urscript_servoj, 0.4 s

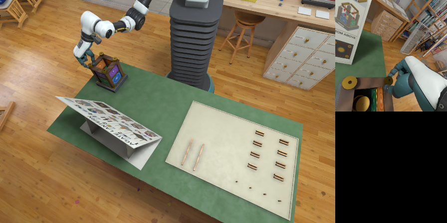R joints 38 28 81 3 -87 34, 569 -494 172, 2 -1 -100, 73 -69 2, 11, tips 14 27 125, 17 61 126, 7 45 70, -10 41 62, -21 40 56. Torso joints 352. Base. Camera 1091 93 823, -45 -14 -88, -23 97 -4
servoj([0.6695, 0.4894, 1.4182, 0.0521, -1.5228, 0.5862])
rq_move(226)
set_thumb([0.014, 0.027, 0.125])
set_index([0.017, 0.061, 0.126])
set_middle([0.007, 0.045, 0.070])
set_ring([-0.010, 0.041, 0.062])
set_little([-0.021, 0.040, 0.056])
set_torso([0.352])
set_base([0.000, 0.000, 0.0000])

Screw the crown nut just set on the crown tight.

rq_move(209)
set_thumb([0.011, 0.023, 0.125])
set_index([0.020, 0.066, 0.126])
set_middle([0.007, 0.045, 0.069])
set_base([0.000, 0.000, 0.0004])
